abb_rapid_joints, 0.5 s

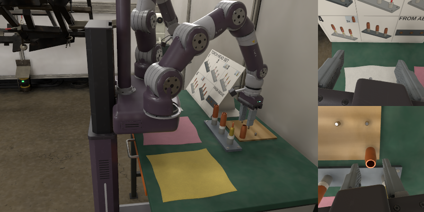R joints -17 35 16 95 0 34 5, 455 -67 914, -2 0 -100, 21 -98 0, 42. L joints 53 -19 26 129 43 32 -96, 296 367 1076, 47 3 -88, -12 -99 -9, 94. Torso joints 719. Base. Camera -97 -981 1414, 17 90 -41, 99 -16 4
T_ROB_R: MoveAbsJ [-17.0,35.2,16.1,95.1,0.4,34.5,4.8], vmax, fine, tool0;
T_ROB_R: g_MoveTo 41.7;
T_ROB_L: MoveAbsJ [52.9,-18.9,25.9,129.4,42.8,31.8,-95.6], vmax, fine, tool0;
T_ROB_L: g_MoveTo 94.0;
Set_torso [719.2];
Set_base [0.0,0.0,0.0];

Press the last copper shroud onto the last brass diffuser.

T_ROB_R: MoveAbsJ [-17.3,35.8,17.0,95.4,-0.1,31.9,5.8], vmax, fine, tool0;
